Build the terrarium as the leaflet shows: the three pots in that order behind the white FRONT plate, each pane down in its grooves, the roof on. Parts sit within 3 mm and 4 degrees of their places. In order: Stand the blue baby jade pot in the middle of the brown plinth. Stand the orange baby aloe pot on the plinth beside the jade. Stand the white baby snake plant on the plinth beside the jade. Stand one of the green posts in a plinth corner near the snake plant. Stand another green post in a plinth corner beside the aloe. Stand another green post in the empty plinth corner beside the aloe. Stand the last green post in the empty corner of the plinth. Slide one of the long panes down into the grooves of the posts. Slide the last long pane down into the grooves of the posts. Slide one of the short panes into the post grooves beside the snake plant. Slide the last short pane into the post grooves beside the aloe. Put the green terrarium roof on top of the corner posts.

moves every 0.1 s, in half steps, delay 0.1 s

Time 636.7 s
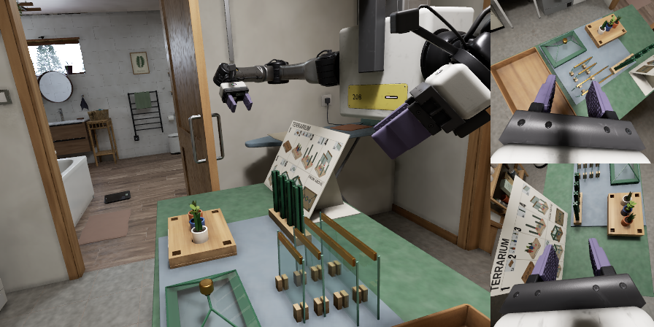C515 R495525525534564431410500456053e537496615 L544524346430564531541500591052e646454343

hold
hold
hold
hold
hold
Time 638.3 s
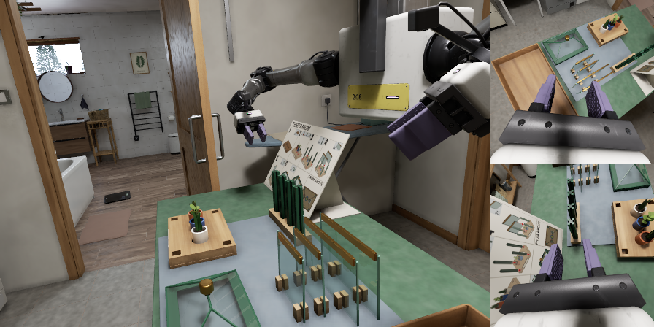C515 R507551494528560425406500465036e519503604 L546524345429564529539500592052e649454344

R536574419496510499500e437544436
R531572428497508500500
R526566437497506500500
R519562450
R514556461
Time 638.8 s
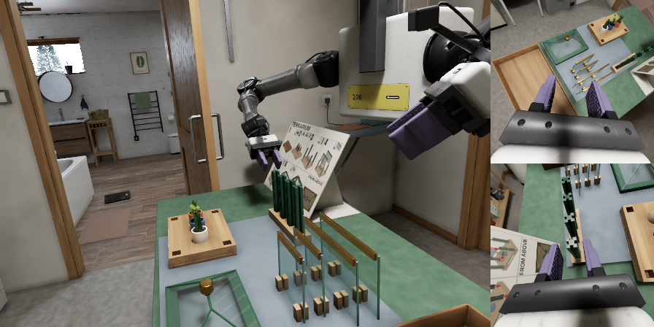C515 R515567477524558422404500471036e505515589 L546524345429564529539500592052e649454344

R507546471
R505534480
R504518490
hold
R499500501
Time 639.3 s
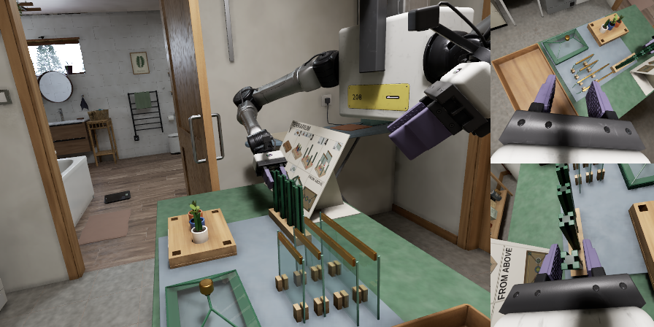C515 R518579468523557421404500472036e501524581 L546524345429564529539500592052e649454344

hold
hold
R500500500500500500464
hold
hold
hold
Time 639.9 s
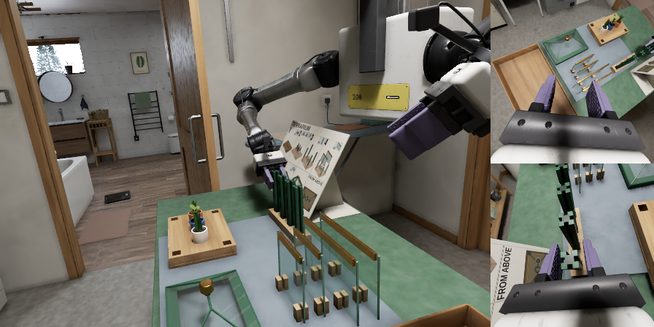C515 R518579468523557421404500472034e501524581 L546524345429564529539500592052e649454344

hold
hold
hold
hold
R500488500
R500472500
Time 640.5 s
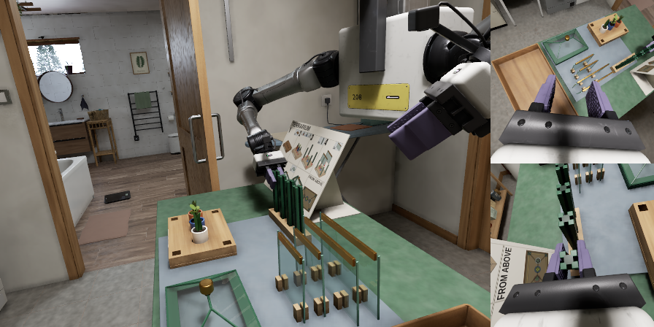C515 R518579468523557421404500472020e501524581 L546524345429564529539500592052e649454344

R499454499
R494444495
R479442475504500498500
R461446451506502497500e466478457
R443460429507502495500e455484434
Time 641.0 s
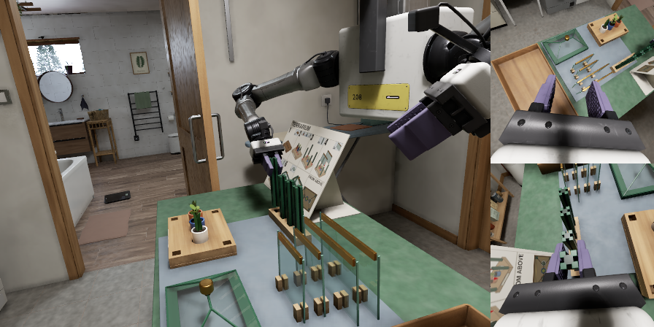C515 R516567465523558422404501472020e500519581 L547524345429564529539500592052e649454344

R434474418507502495500e454494417
R430486414507502495500e457498411
R429490412508502497500
R429498415508502497500
R430504414508504497500
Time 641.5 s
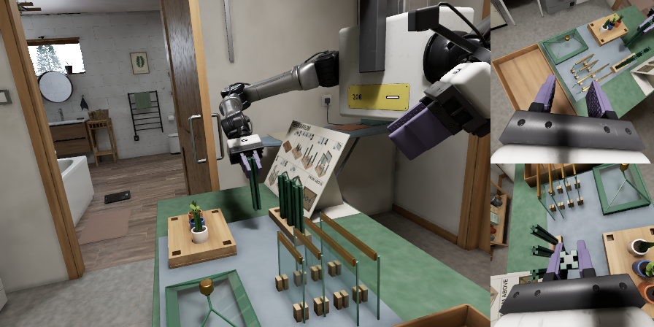C515 R499562444525563426404507474020e489517561 L546524345429564529539500592052e649454344

R432508415507504495500
R432512418507502495500
R438516426507502495500
R445518436508502497500
R463528455
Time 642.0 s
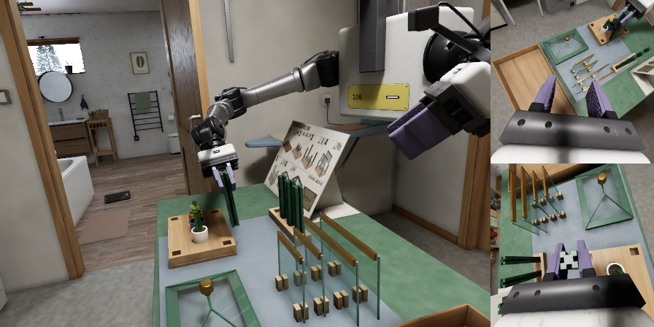C515 R482565423527566430404513476020e484521537 L546524345429564529539500592052e649454344

R476536473503502500500
R490534490
R496522499
R499510501
hold
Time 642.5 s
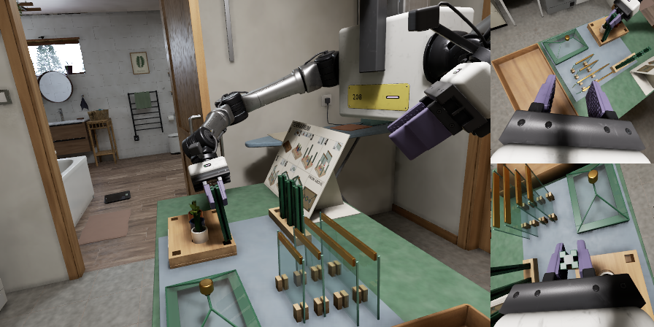C515 R478571418526567431404514477020e485525528 L546524345429564529539500592052e649454344

hold
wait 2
R499506499
R497512497
R498512496
R498506496
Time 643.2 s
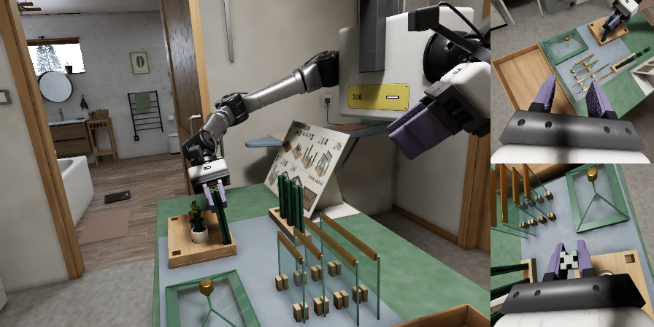C515 R477573418526567431404514477020e485526528 L546524345429564529539500592052e649454344

R494502495
R494504495
R503504503492500503500
R508504512485500511500
R514506521476500514500
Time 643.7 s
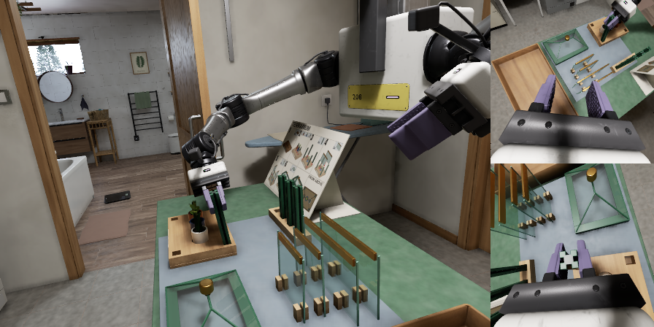C515 R477574418525566429404512477020e486527527 L546524345429564529539500592052e649454344

R514510524476500514500e508518548
R511514518482500511500e508518535
R506514511492500506500
R503512503
R501510501
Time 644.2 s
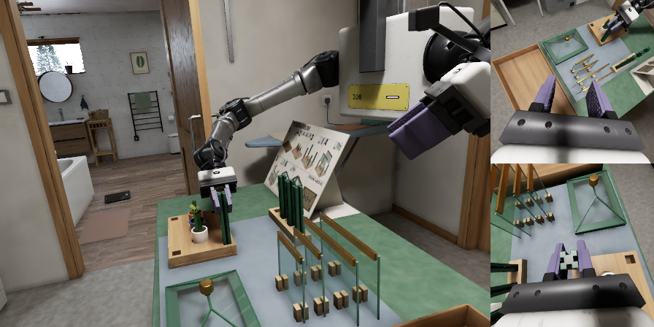C515 R480577422520557421403500476020e488532537 L546524345429564529539500592052e649454344

R500506500500500500500
hold
hold
R500502500500500500517
hold
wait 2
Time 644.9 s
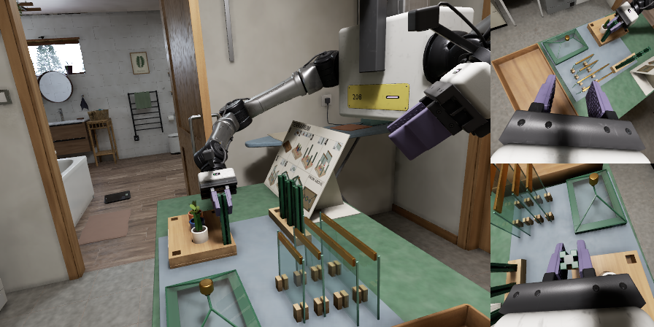C515 R480577422520557420403500476020e488532537 L546524345429564529539500592052e649454344

hold
hold
R500494503
R498484509
R495466520
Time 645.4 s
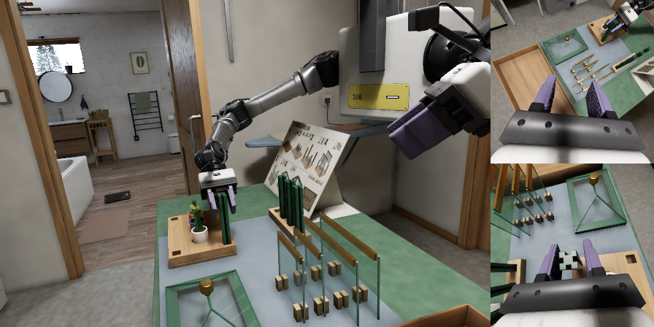C515 R480578422520557420403500476037e488532537 L546524345429564529539500592052e649454344

R494444533
R510436545
R535444557
R562462563500498500500
R576474565
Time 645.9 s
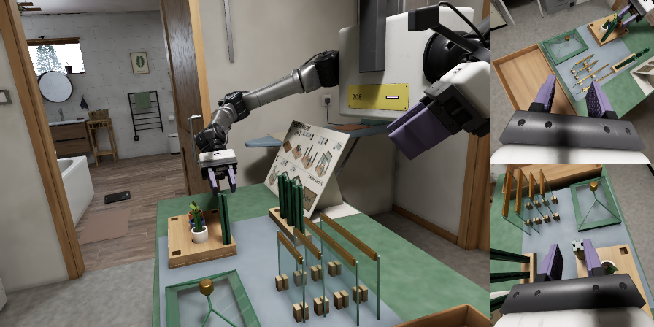C515 R481566430520557420403500476037e487524548 L546524345429564529539500592052e649454344

R580482566
R582490568500498500500e518478569
R586496569501496499500e521482566
R586500569
R583508566
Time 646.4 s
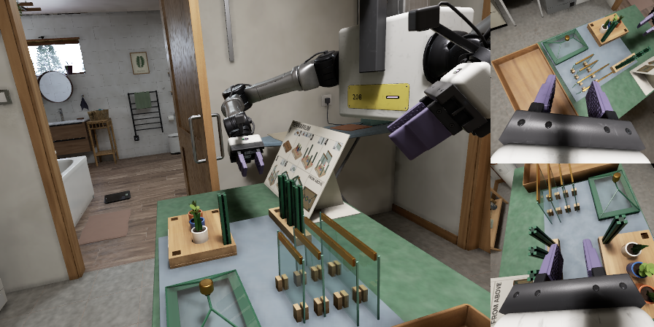C515 R502561449520557421403500475037e491518565 L546524345429564529539500592052e649454344

R582520565499498499500
R567538548
R542558517500498500500
R521566486
R510560471500498500500
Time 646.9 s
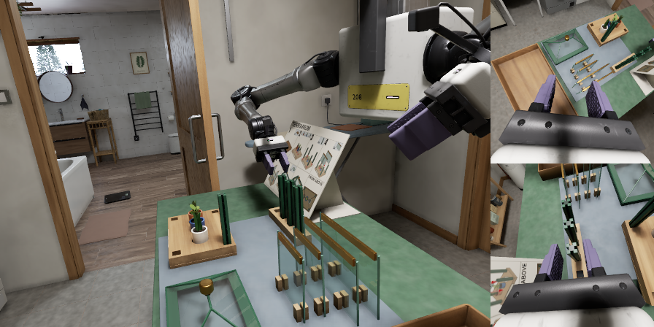C515 R520568462522557421404500474037e498523577 L546524345429564529539500592052e649454344

R507548471e493532466
R506536479
R504524487
hold
hold
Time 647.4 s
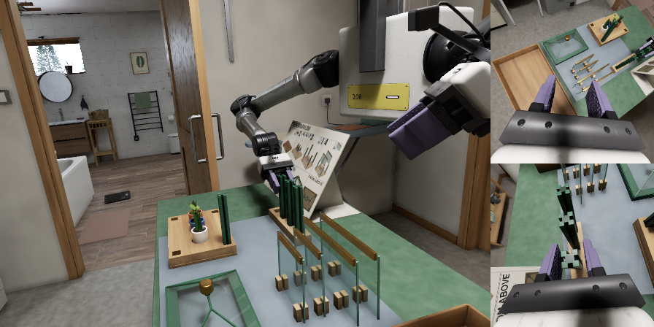C515 R522579456522557421404500473037e498531570 L546524345429564529539500592052e649454344

hold
hold
R500500500500500500464
hold
hold
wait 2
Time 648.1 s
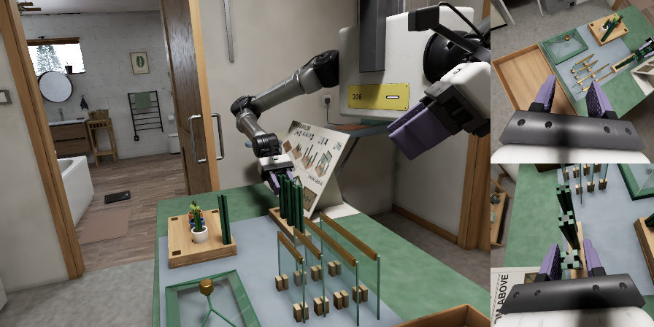C515 R522580456522557421404500473037e498532570 L546524345429564529539500592052e649454344

hold
hold
hold
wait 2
R500486500
R500470500
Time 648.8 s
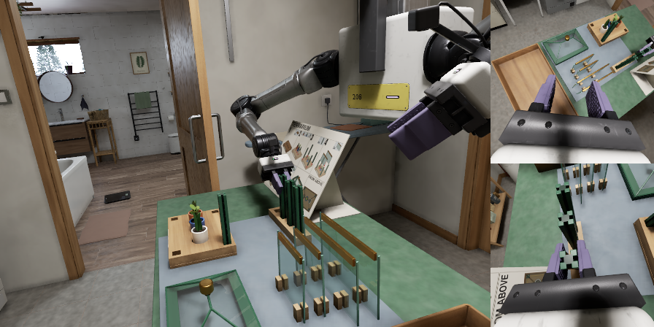C515 R522580456522557421404500473020e498532570 L546524345429564529539500592052e649454344

R497450500
R490442502
R461448507504500498500
R427462517507500495500
R399478524508502494500
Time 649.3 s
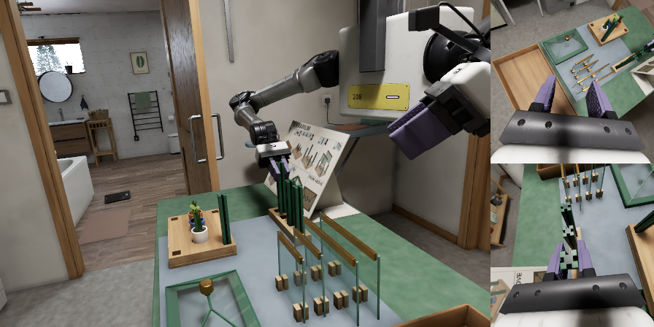C515 R520570456522557421404500473020e496525572 L546524345429564529539500592052e649454344

R388492527510502495500
R388500527510502495500
R388500527510502495500
R388500527508502494500
R388500527508502494500
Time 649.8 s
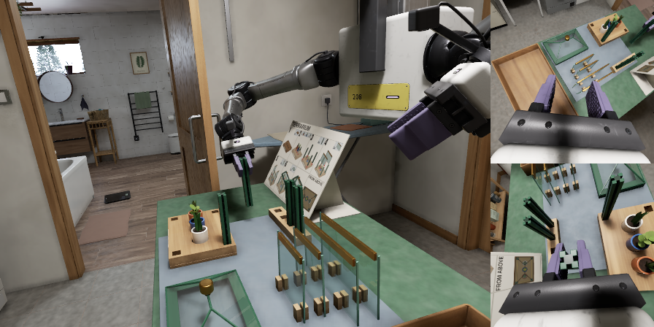C515 R492566463524563426404507475020e495516575 L546524345429564529539500592052e649454344

R398500525510502495500
R412504522510502495500
R435516514
R459530509504502498500
R482530505
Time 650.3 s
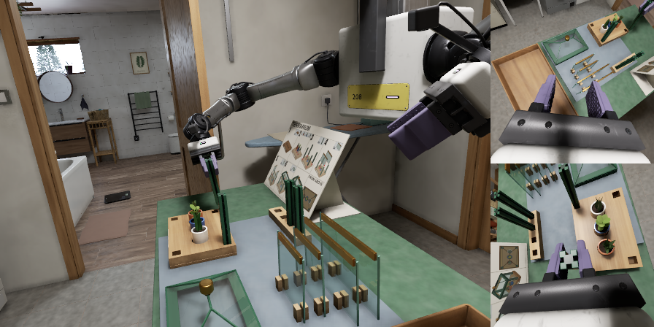C515 R467567469526567430404513476020e493517571 L546524345429564529539500592052e649454344

R493524502
hold
R500504500
hold
hold
hold
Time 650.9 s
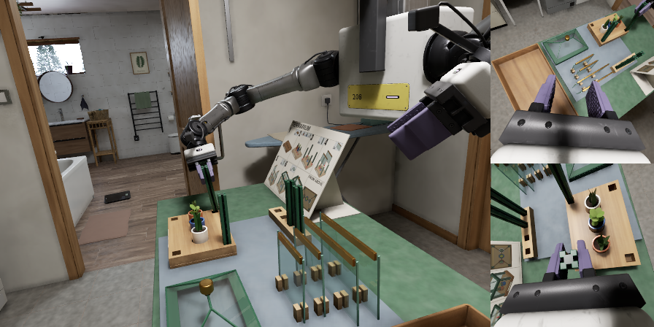C515 R465572470526568431404514477020e493520569 L546524345429564529539500592052e649454344

R499504499e497494497
R497508497
R497508494
R498506493
R498504493
R497502494
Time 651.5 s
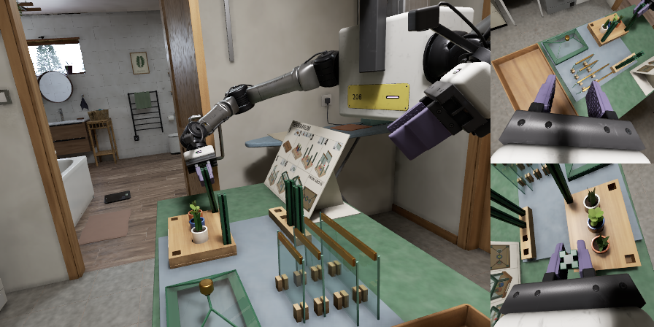C515 R464573469526568431404514477020e493519568 L546524345429564529539500592052e649454344

R500502503493500505500
R508504512483500509500
R512508522476500514500
R514512524478500515500
R509514517483500509500
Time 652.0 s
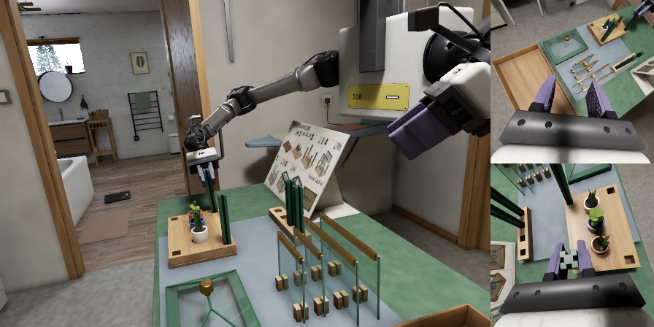C515 R466574471523563425403507476020e495522572 L546524345429564529539500592052e649454344

R506514511490500505500
R503512506
R501508501
hold
R500502500
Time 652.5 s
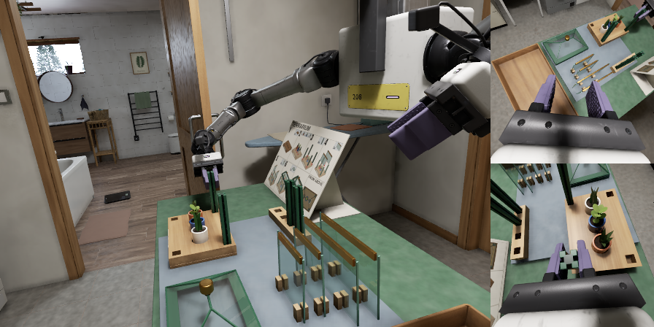C515 R467577473520557420403500476020e498525576 L546524345429564529539500592052e649454344

hold
hold
R500502500500500500517
hold
hold
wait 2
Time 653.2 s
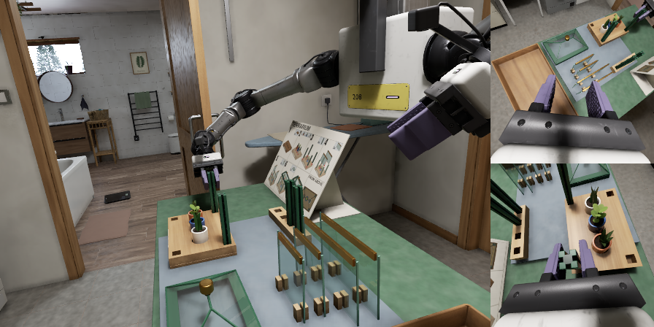C515 R467578473520557420403501476029e498525576 L546524345429564529539500592052e649454344

hold
R500494503
R498482509
R495462520
R491440530
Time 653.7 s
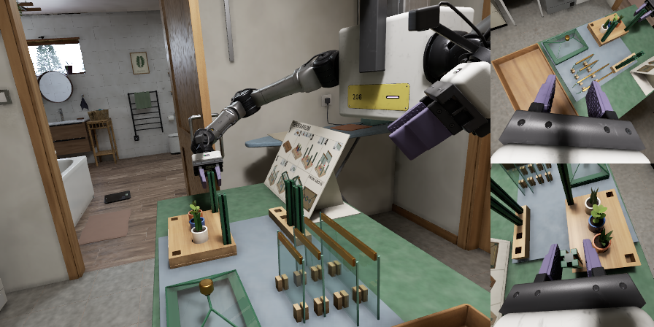C515 R467576474520557420403501476037e499524577 L546524345429564529539500592052e649454344

R494422530501500501500
R499408518504498501500
R521410498504498501500
R549424477507498501500
R576450462507498501500
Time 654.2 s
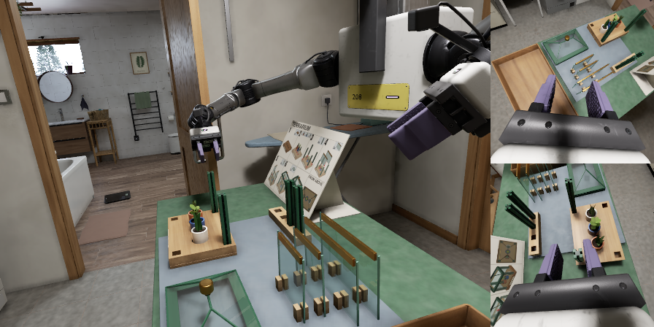C515 R468555478520559422403500476037e500515583 L546524345429564529539500592052e649454344

R590472453507498501500e488476489
R596490450507498501500
R596498450506498503500
R597508451504498501500
R597516451506498500500
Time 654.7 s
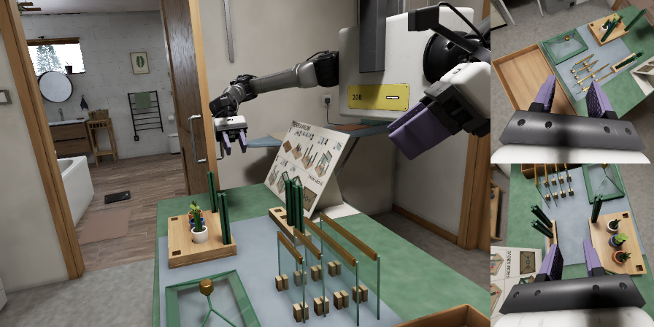C515 R489550467520564426403500474037e498510581 L546524345429564529539500592052e649454344

R594526451507498501500
R587538453507498501500
R583552457507500501500
R579562459504500501500
R568568462504500501500
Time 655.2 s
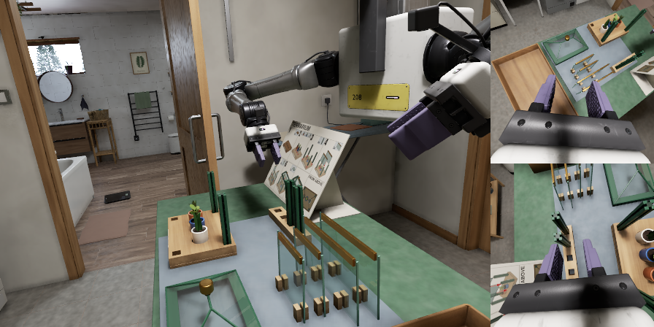C515 R512558455520569430404500473037e491515568 L546524345429564529539500592052e649454344

R551568465504498501500e495556444
R531564469e500548453
R517558472e503542465
R509550478e506536473
R505540483
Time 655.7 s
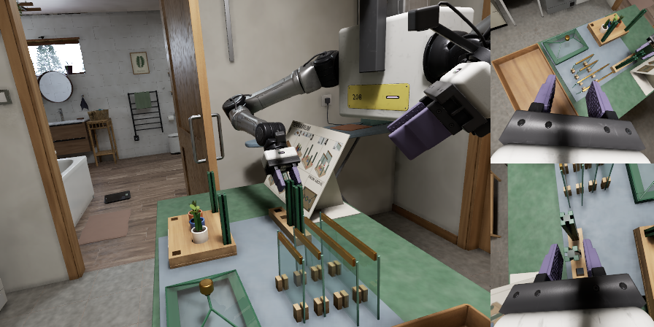C515 R525576446520571432404500472037e490529555 L546524345429564529539500592052e649454344

R502526489
hold
hold
hold
hold
R501500499500500500464
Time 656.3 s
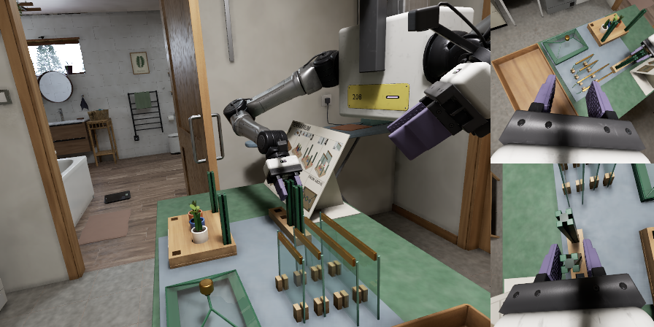C515 R525580444520571432404500472037e491533552 L546524345429564529539500592052e649454344

hold
R500500500
hold
hold
hold
hold
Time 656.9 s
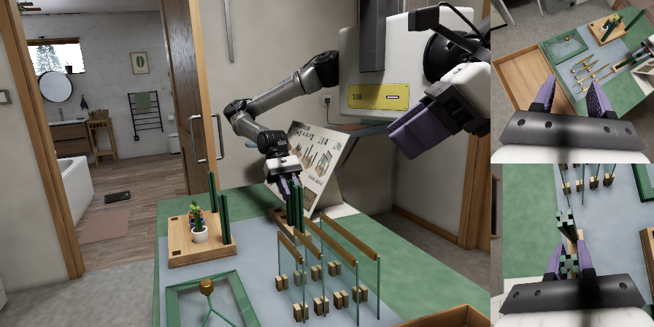C515 R525580444520571432404500472020e491533552 L546524345429564529539500592052e649454344

hold
R500486500
R500472500
R499454499
R494446503500502500500
R480442525501512499500e496462531
